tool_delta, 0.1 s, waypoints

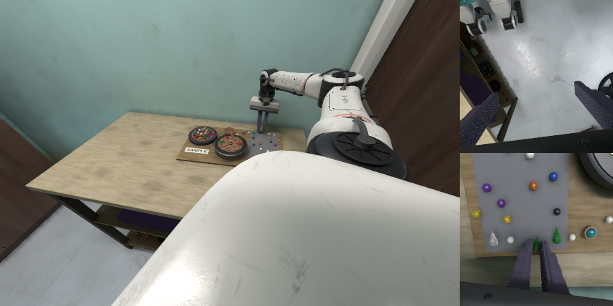R 161 458 666, 0 100 0, -94 0 34, 14. L -453 28 -183, 0 100 0, -49 0 -87, 128. Base. Head -61 43. Camera 483, 0 68 73, 100 0 0

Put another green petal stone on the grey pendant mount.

R501501488499500501497 L500500500 B500500500 E501500
